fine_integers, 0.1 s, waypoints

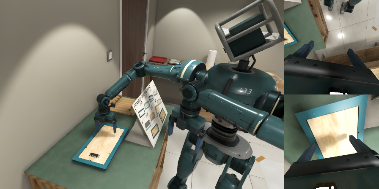R 374 -544 54, -1 6 -100, -52 85 6, 110. L 351 -31 310, 0 0 -100, 0 100 0, 110. Base. Camera 818 204 744, -63 -63 -45, -73 68 6
37440,-54386,5362,-8441,30161,951,10998,35088,-3050,30974,-7,31414,-3,11000,0,0,0

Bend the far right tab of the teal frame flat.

37238,-54148,4363,-8469,30177,873,10998,35106,-3052,30922,-4,31414,-2,11000,34,29,-1
